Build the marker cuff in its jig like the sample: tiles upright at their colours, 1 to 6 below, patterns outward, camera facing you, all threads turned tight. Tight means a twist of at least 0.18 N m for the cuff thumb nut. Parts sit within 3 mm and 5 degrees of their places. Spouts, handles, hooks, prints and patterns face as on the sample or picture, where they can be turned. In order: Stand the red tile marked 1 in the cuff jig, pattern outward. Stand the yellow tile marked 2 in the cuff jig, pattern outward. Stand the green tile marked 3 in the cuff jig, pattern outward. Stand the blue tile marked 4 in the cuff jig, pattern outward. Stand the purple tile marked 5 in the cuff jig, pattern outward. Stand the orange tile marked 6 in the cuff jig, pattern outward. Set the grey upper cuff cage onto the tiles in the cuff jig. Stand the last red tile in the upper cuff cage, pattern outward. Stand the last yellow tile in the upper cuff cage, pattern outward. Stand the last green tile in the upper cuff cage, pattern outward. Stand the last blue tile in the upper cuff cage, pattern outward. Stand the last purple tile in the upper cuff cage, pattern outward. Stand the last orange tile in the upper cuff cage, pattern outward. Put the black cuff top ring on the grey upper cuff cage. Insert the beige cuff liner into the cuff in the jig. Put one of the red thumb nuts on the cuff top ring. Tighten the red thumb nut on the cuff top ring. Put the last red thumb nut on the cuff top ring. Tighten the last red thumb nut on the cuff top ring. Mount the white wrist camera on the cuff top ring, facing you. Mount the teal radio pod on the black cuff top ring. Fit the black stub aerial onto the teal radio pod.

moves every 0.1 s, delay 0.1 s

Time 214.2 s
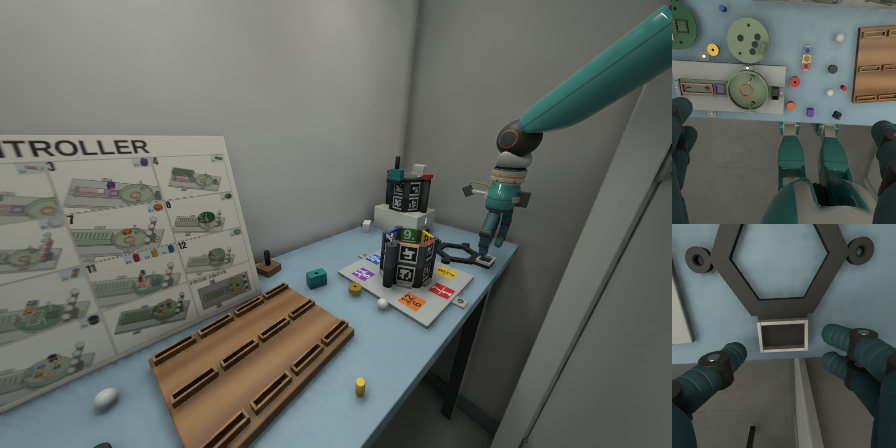C521 R590560373502600500574499567055t500463646i512535647m488536647e605454317 L418491263501600500574500568126t500575645i512426647m488426647e396431192 E458521

R501515500
R500514500
R500513500
R501508500
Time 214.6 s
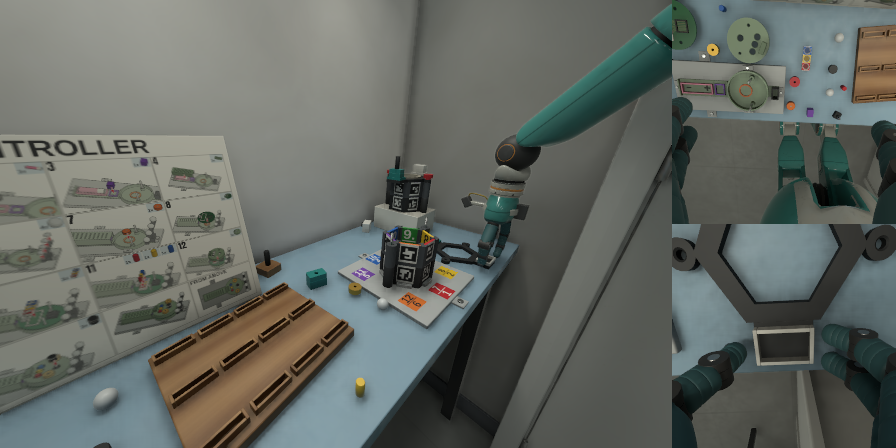C521 R590566373501600499574500567055t500463646i512535647m488536647e604458319 L418491263501600500574500568126t500575645i512426647m488426647e396431192 E458521

hold
hold
Rt500504500i500495500m500496500
Rt500505500m500495500
Rt500505500i500495500m500495500
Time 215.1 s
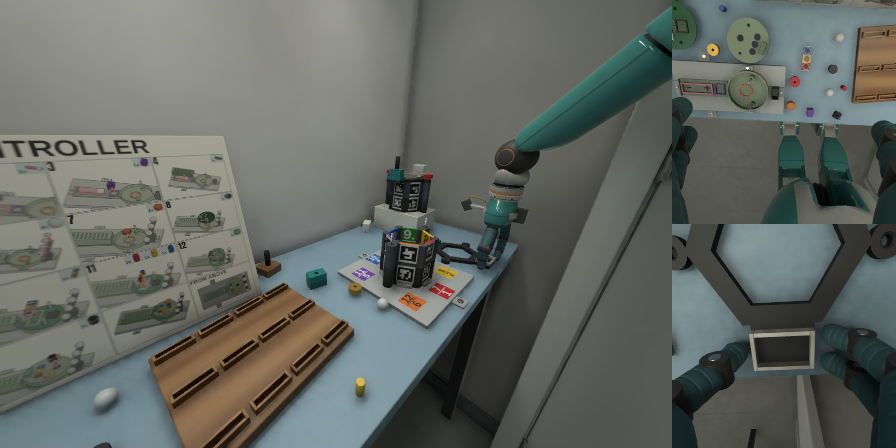C521 R590568373501600499574500567052t500465646i512533647m488534647e603459319 L418491263501600500574500568126t500575645i512426647m488426647e396431192 E458521

Rt500505500i500494500m500495500
Rt500505500i500494500m500494500
Rt500505500i500494500m500494500
Rt500501499i500498499m500499499
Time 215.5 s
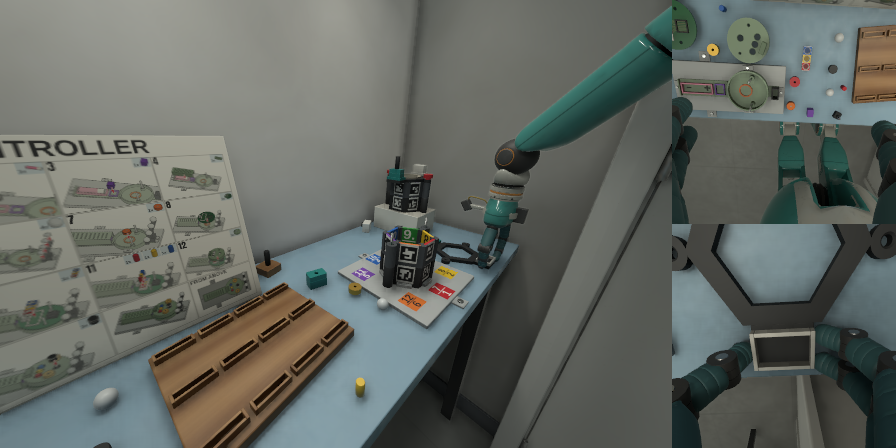C521 R590568373501600499574500567042t500469646i512528647m488529647e603459319 L418491263501600500574500568126t500575645i512426647m488426647e396431192 E458521

Rt500514496i500489497m500490497
Rt500528490i500479493m500480494
Rt500536484i500472490m500473491
hold
Ri500471489m500472490
hold
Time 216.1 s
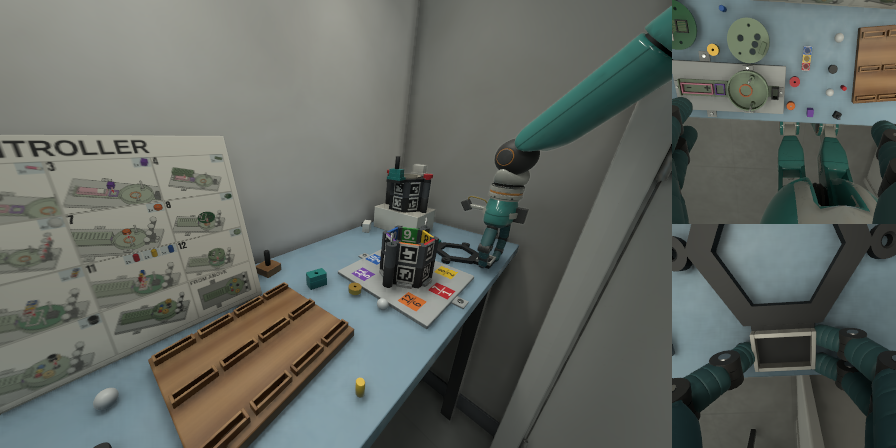C521 R590568373501600500574500567038t500472645i512528647m488528646e603459319 L418491263501600500574500568126t500575645i512426647m488426647e396431192 E458521

hold
R500489500
R499477499
R498463498
R496453497
